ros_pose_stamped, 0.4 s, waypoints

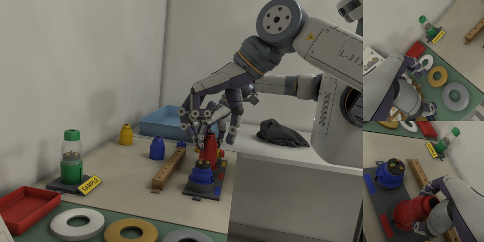R 449 -25 888, 0 0 -100, 81 58 1, 49, tips 13 14 124, 24 78 125, 6 79 125, -10 43 56, -22 42 51. L 417 387 1032, 0 0 -100, -96 26 0, 60, tips 15 -10 124, 24 -84 125, 6 -84 125, -10 -40 66, -22 -39 59. Camera 374 938 1171, 17 -96 -21, -98 -20 9
right_pose: {position: {x: 0.4488, y: -0.0248, z: 0.8875}, orientation: {x: 0.457, y: 0.890, z: 0.003, w: 0.001}}
right_gripper: {position: 0.0495}
right_thumb: {thumb_x: 0.0130, thumb_y: 0.0143, thumb_z: 0.1243}
right_index: {index_x: 0.0244, index_y: 0.0780, index_z: 0.1254}
right_middle: {middle_x: 0.0063, middle_y: 0.0795, middle_z: 0.1254}
right_ring: {ring_x: -0.0102, ring_y: 0.0428, ring_z: 0.0563}
right_little: {little_x: -0.0219, little_y: 0.0421, little_z: 0.0514}
left_pose: {position: {x: 0.4169, y: 0.3865, z: 1.0323}, orientation: {x: -0.607, y: 0.795, z: -0.002, w: 0.001}}
left_gripper: {position: 0.0596}
left_thumb: {thumb_x: 0.0150, thumb_y: -0.0096, thumb_z: 0.1241}
left_index: {index_x: 0.0235, index_y: -0.0840, index_z: 0.1250}
left_middle: {middle_x: 0.0063, middle_y: -0.0844, middle_z: 0.1251}
left_ring: {ring_x: -0.0098, ring_y: -0.0399, ring_z: 0.0661}
left_little: {little_x: -0.0216, little_y: -0.0391, little_z: 0.0593}

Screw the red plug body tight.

right_pose: {position: {x: 0.4490, y: -0.0238, z: 0.8875}, orientation: {x: 0.789, y: 0.614, z: 0.004, w: -0.003}}
right_gripper: {position: 0.0354}
right_thumb: {thumb_x: 0.0189, thumb_y: 0.0283, thumb_z: 0.1230}
right_index: {index_x: 0.0231, index_y: 0.0718, index_z: 0.1244}
right_middle: {middle_x: 0.0060, middle_y: 0.0711, middle_z: 0.1237}
right_ring: {ring_x: -0.0103, ring_y: 0.0431, ring_z: 0.0557}
right_little: {little_x: -0.0214, little_y: 0.0422, little_z: 0.0514}
left_pose: {position: {x: 0.4168, y: 0.3866, z: 1.0325}, orientation: {x: -0.607, y: 0.795, z: -0.002, w: 0.001}}
left_thumb: {thumb_x: 0.0150, thumb_y: -0.0094, thumb_z: 0.1241}
left_index: {index_x: 0.0235, index_y: -0.0842, index_z: 0.1250}
left_middle: {middle_x: 0.0063, middle_y: -0.0840, middle_z: 0.1251}
left_ring: {ring_x: -0.0098, ring_y: -0.0398, ring_z: 0.0661}
left_little: {little_x: -0.0214, little_y: -0.0392, little_z: 0.0594}
